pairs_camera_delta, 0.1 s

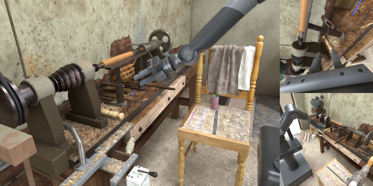R -1 -54 827, -83 40 39, 55 50 67, 34. Camera 1206, -6 -92 -38

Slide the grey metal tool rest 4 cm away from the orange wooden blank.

position x=+5 y=-18 z=+19 rotation rx=-4.0 ry=+1.1 rz=+8.5 grip=+5
